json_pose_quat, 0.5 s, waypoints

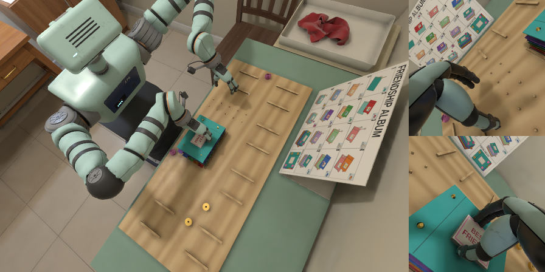R 510 17 863, 0 -1 -100, 100 0 0, 45, tips 14 11 105, 18 69 106, 3 69 105. L 493 229 893, 0 0 -100, -100 0 0, 64, tips 13 -1 105, 18 -77 106, 4 -78 105. Base. Camera 739 -164 1551, -29 24 -93, 84 53 -13
{"right": {"position": [0.510, 0.017, 0.863], "rotation": [0.002, 0.708, 0.707, -0.004], "gripper": 0.045, "thumb": [0.014, 0.011, 0.105], "index": [0.018, 0.069, 0.106], "middle": [0.003, 0.069, 0.105]}, "left": {"position": [0.493, 0.229, 0.893], "rotation": [0.001, 0.707, -0.707, 0.001], "gripper": 0.064, "thumb": [0.013, -0.001, 0.105], "index": [0.018, -0.077, 0.106], "middle": [0.004, -0.078, 0.105]}, "base": [0.000, 0.000, 0.000]}

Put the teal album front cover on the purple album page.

{"right": {"position": [0.510, 0.017, 0.858], "rotation": [0.003, 0.702, 0.712, 0.004], "gripper": 0.030, "thumb": [0.015, 0.025, 0.103], "index": [0.017, 0.059, 0.105], "middle": [0.004, 0.065, 0.105]}}
